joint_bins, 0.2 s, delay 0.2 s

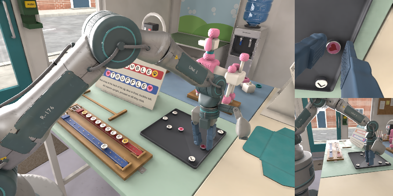R joints 20 42 81 -11 53 163, 635 -261 848, 1 -17 -99, 5 -98 17, 28. Torso joints 67. Base. Camera 44 -446 1370, 66 56 -50, 66 -75 4

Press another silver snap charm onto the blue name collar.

127 127 130 128 127 130 80 128 128 128 128
